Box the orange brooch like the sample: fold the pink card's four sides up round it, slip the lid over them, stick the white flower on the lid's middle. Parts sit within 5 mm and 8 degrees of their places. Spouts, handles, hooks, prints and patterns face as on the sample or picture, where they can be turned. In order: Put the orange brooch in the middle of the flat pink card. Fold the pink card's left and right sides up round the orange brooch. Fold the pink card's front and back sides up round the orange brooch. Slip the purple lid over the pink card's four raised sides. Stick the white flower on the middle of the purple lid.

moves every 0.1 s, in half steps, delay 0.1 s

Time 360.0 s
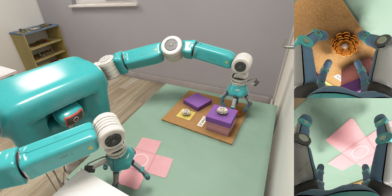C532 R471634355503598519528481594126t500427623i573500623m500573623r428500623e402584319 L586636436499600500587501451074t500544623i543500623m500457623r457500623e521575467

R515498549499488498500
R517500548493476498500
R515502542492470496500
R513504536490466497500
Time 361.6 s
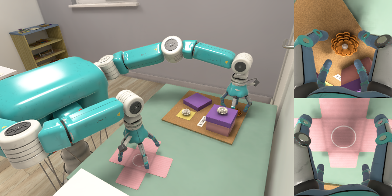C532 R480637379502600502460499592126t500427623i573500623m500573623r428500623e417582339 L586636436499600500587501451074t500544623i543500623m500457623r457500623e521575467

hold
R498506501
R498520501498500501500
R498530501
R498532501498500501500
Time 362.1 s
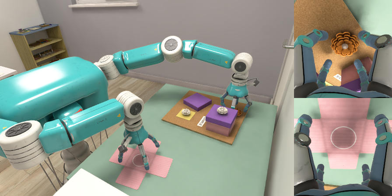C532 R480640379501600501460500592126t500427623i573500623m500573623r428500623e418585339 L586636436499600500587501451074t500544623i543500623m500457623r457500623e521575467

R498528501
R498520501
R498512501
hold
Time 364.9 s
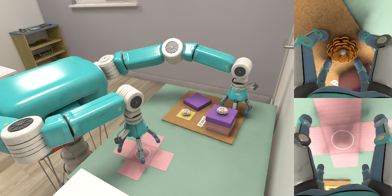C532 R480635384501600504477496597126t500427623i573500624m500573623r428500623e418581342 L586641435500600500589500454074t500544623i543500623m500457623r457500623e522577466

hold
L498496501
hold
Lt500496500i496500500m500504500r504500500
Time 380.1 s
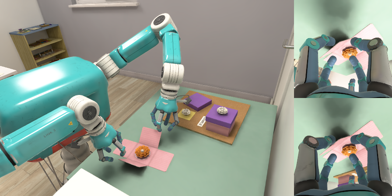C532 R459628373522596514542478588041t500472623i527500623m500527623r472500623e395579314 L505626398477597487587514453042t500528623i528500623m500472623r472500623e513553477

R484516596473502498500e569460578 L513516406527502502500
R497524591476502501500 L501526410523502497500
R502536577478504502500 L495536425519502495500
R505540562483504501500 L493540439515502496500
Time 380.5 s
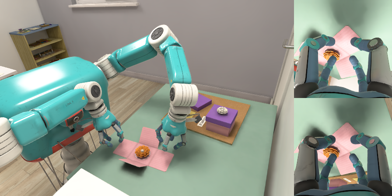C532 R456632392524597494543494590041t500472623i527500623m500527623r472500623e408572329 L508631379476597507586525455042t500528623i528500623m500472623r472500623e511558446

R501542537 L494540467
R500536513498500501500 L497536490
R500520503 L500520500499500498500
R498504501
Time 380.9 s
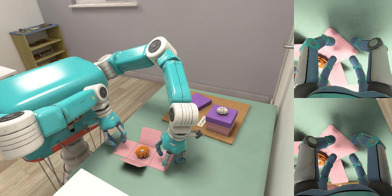C532 R457641399523597488544500590041t500472623i527500623m500527623r472500623e416575340 L507640373477597512586526456042t500528623i528500623m500472623r472500623e507566433

hold
hold
R499502498t500504500i496500500m500496500r504500500 L501496502500498500500t500496500i497500500m500503500r504500500
R499506498t500505500i495500500r505500500 L501498504500496500500t500495500i496500500m500504500
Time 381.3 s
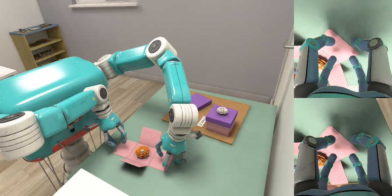C532 R457642398523597489544500590040t500473623i527500623m500527623r473500623e416575339 L507640373477597512586526456041t500527623i528500623m500472623r473500623e508566434

R500508500t500505500i495500500m500496500r505500500 L498504504r504500500
R502510499t500504500i496500500m500495500r505500500 L495508504t500496500i496500500m500504500r505500500
R503512498t500505498i493500497m500493497r507500497 L494510505i496500500m500504500
R508510497t500501500i498500500m500497500r502500500 L491508505t500498499i497500499m500503499r503500499
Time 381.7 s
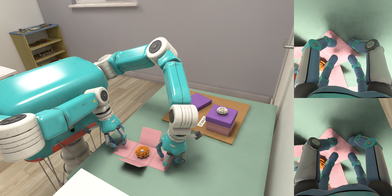C532 R457644398523597489544500590030t500478623i522500623m500522623r478500623e416576339 L507642373477597511587526458032t500522623i524500623m500476623r477500623e508566434

R513504495t500504499i494500498m500495498r506500498 L486504508t500493497i490500496m500510496r510500496
R515498493t500499501i501500501m500501501r498500501 L481500512t500499500i498500500m500501500r502500500
R511498494i502500501 L485498510t500496499i494500498m500506498r506500498
R509496495r497500501 L488496504t500492497i492500497m500508497r509500496
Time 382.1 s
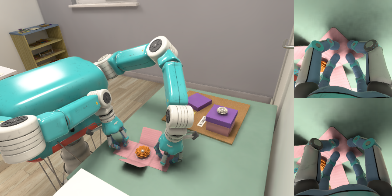C532 R460645397523597489544500590025t500480623i522500623m500519622r481500622e416578339 L504643375477597511587525458027t500522623i518500621m500482621r483500622e508565435

R506488498 L492490503r509500496
R504478499m500501501 L492478503t500498500i505500503m500495503r494500503
R504468499i494500499 L491466505500500500500
R506464495501500502500i491500498 L489464506499500498500r490500504
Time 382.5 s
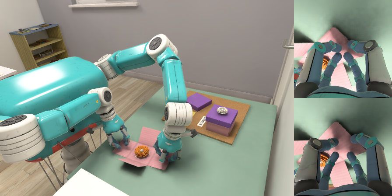C532 R461641397523597489544500590028t500479623i527500625m500521623r479500623e416576339 L503639375478597511587525458025t500522624i517500622m500483622r484500622e508563436

R511464494502500503500i490500498 L488464504499500496500
R512464493i490500498 L485466507499500496500
R514466492501500502500i490500497 L482468509t500496498
R518470491 L480472510
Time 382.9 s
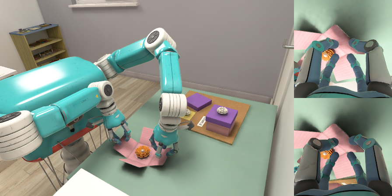C532 R463634395520597491544499590028t500479623i522500624m500521623r479500623e415573338 L501632376480598510588522457030t500523624i520500623m500480623r480500623e507558439

R521476488i492500497 L480476510t500495498e492478509
R521478488 L479480512
R520482490498502497500 L480484510501500502500
R514486492496502495500 L485486507501500504500t500497499
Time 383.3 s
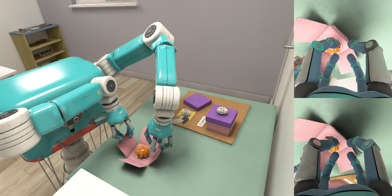C532 R467630393520598491544499590028t500479623i517500622m500521623r479500623e415572339 L497628378480598510588522457027t500520623i520500623m500480623r480500623e506554441

R502486499496500495500i498500499 L497486502502500506500
R488484507496500495500i502500501e494478502 L512484496t500501500
R466490519497500492500i505500501 L530492484502500506500t500502501
R450502527497500492500i506500502 L547502476503500508500
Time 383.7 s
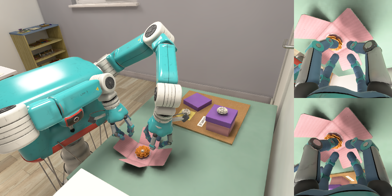C532 R465628394524596488545500589028t500479623i516500622m500521623r479500623e414568339 L499625377476596511587527458026t500519622i520500623m500480623r480500623e506555440

R445524528498500494500 L555524472505500506500
R451538525498500494500 L548538477502500503500t500501500
R470526516 L527528489
R489506506 L508508497
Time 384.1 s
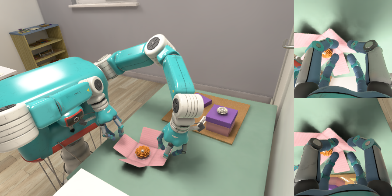C532 R456634399528595486545500590028t500479623i520500623m500521623r479500623e414569339 L508632373472595514586531459027t500520623i520500623m500480623r480500623e506563434

R497498502
L498498501500500500500
R498502501t500496500i504500500m500504500r496500500 L500500503t500504500i505500500m500495500r495500500
R500518503498500501500t500493500i507500500m500507500r493500500 L502516499t500507500i508500500m500493500r493500500
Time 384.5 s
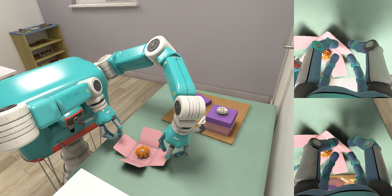C532 R455634399528595486545500589029t500479623i521500623m500521623r479500623e415569340 L509632372473595514586531458029t500521623i521500623m500479623r479500623e507565433

R500532503 L503536498i507500500
R500536503 L502540499
R500530500 L498530501m500498500
R504506499 L494506505
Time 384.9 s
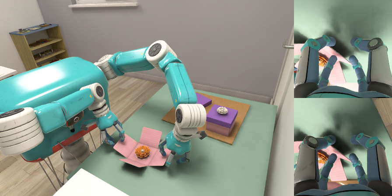C532 R455641399528595486545500589041t500473623i527500623m500527623r473500623e416573340 L510639372472595514586531458041t500528623i527500623m500473623r473500623e507568432

R511486494 L486486508
R518474491 L480472510498500501500
R523472490 L474468513
R527476486499500498500 L470472516502500503500
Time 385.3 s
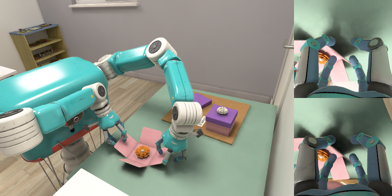C532 R459639398528595486545500589041t500473623i527500623m500528623r472500623e416573340 L506637373472595513585531458042t500528623i528500623m500473623r473500623e508566433

R530482484498500494500 L465478517504500505500
R532486483495500491500 L465486517505500509500
R532490485493500488500 L465490517504500512500
R529496488493500488500 L467494516505500513500e500496503
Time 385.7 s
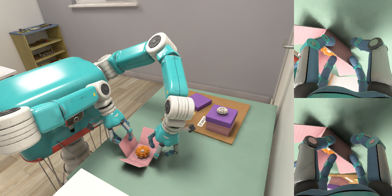C532 R466635394532593484545500589042t500473623i527500623m500528623r472500623e415571340 L499633377468593516584536459042t500528623i528500623m500473623r473500623e508563436

R524498489495500487500 L471496515507500512500
R520496490494500489500 L476496511506500511500
R512496493 L485498510
R497498502501500502500 L503498500499500498500
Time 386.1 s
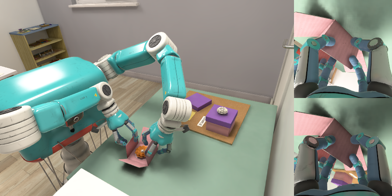C532 R471635392539590480545501590042t500473623i527500623m500528623r472500623e415571340 L493633380460589520580545460042t500528623i528500623m500473623r473500623e508562437

R477498513506500508500 L520496490495500491500
R460500521508500514500 L536500482492500483500
R453502524509500518500e500500500 L547502479491500482500
R451494525505500513500e497490500 L548492477493500488500
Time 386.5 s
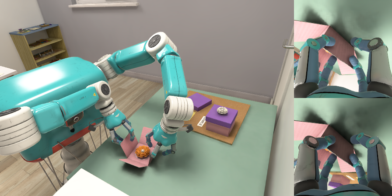C532 R464636395531594485545500590042t500473623i527500623m500528623r472500623e415571340 L501633376469594515584535459042t500528623i528500623m500473623r473500623e507562436

R453480524503500508500 L544482478497500492500
R462470520 L533470484
R475464514 L521462488
R488474507 L511472494
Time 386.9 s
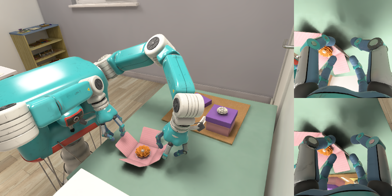C532 R456631399528595486545500590042t500473623i527500623m500528623r472500623e414568340 L508629373472595514585532458042t500528623i528500623m500473623r473500623e506563434

R495488504
hold
hold
R498496497504506499500t500496500i504500500m500504500r496500500 L507492522499502498500t500504500i504500500m500495500r495500500
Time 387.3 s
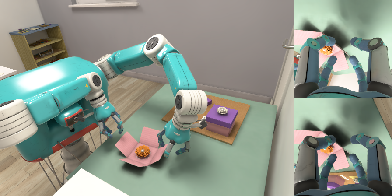C532 R455629399528595486545500589042t500473623i527500623m500528623r472500623e414566340 L509627372472595514585532458042t500528623i528500623m500473623r473500623e506563433

R495496491510514497500t500487500i513500500m500512500r487500500 L520486545496506495500t500513500i513500500m500487500r487500500
R494496489515518496500t500480500i521500500m500520500r479500500 L531478569495510494500t500521500i521500500m500479500r479500500
R493496488515520496500t500475500i526500500m500526500r474500500 L537474586495514494500t500525500i526500500m500474500r474500500
R493494485516524495500t500474500i528500500m500528500r472500500 L540472593495514494500t500527500i528500500m500472500r472500500
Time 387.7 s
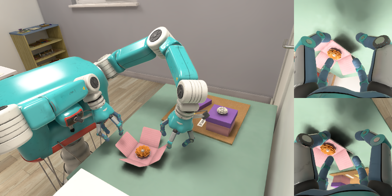C532 R455629397528595491554492584069t500458623i541500624m500541624r459500623e412568336 L514624383476596513584527453071t500543623i541500624m500459624r459500624e509559442

R494494482519528495500t500475500i526500500m500527500r474500500 L542472596494514492500t500520500i520500499
R492494481522530496500i519500499m500519499r481500499 L541472595494516492500t500510500m500488499e510478597
R492494481522530496500t500492500 L541474598495516494500e504484596
R491494482521528494500t500495499 L541474598495514494500e502494597
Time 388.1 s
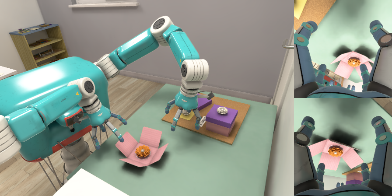C532 R453628393530595499570478569126t500430624i571500624m500571624r429500623e408570329 L524619404483598510579520442117t500566623i564500623m500435624r436500624e513553463

R491494482521528494500t500497499r499500500 L542474596495514494500e498500595
R491494482522530496500t500499500 L542480596494516492500e494506593
R491494482522530496500 L541492598494516492500e492514593
R492494483521528494500t500501500 L540510596495514494500
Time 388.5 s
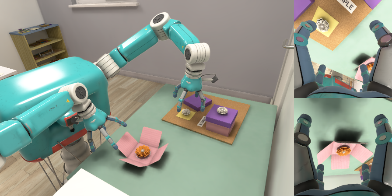C532 R452627389535593508583465544126t500427623i573500623m500572623r427500623e400574319 L534615428490599506572512432118t500565624i565500623m500434623r435500623e512554490

R494494482521528494500 L540528593495514494500
R492494481521530494500 L539540592495514494500
R491494482522530496500 L539542589494514492500
R491494482522528496500 L538542587494514492500
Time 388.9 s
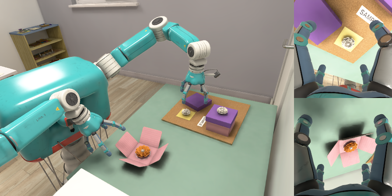C532 R450626385542590515588456518126t500428623i573500623m500572623r427500623e394578313 L543624448496600503565505424118t500565624i565500623m500434623r435500623e509562507

R491494482521528494500 L534540583495512494500
R492494481521528494500 L527530563496510495500
R492494483519526495500 L519520544498506497500
R494496489513516497500e480506488 L508510524
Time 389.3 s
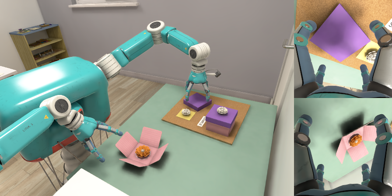C532 R449625381549585519587452492126t500428623i573500623m500572623r427500623e387582308 L549631462500600500559500419118t500565624i565500623m500434623r435500623e505567517

R498498497504506499500 L502502509
hold
hold
R497498500504504499500 L498508497e503492495
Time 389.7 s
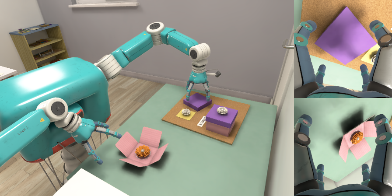C532 R449625380550585519587452489126t500428623i573500623m500572623r427500623e386582307 L550632463500600500559500419118t500565624i565500623m500434623r435500623e505569518

R498496497510512497500 L499522493
R495496491516518498500 L498530491
R496498488522522498500 L496532495
R497496487523524497500 L497528500499502498500
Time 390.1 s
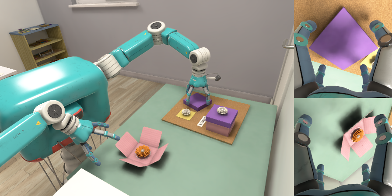C532 R448625379552582522585453476126t500428623i573500623m500572623r427500623e383583306 L550637461500600500559500419118t500565624i565500623m500434623r435500623e506568516

R494496489522522496500 L498522501
R495498494513514497500 L498510501
R499498498
hold
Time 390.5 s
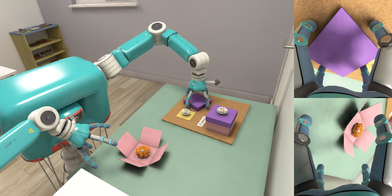C532 R448625377557578525579455459126t500428623i573500623m500572623r427500623e378588303 L549641461500600500558500419118t500565624i565500623m500434623r435500623e507568516

R498496501500500500500
R498498501502502499500 Lt500495500i495500500m500504500r503500500
R499498498506506498500 Lt500488500i488500500m500512500r511500500
R498498497512510499500 Li488500500r511500500
R498498494519514498500 L500498500t500492500i488500500m500511500r511500500
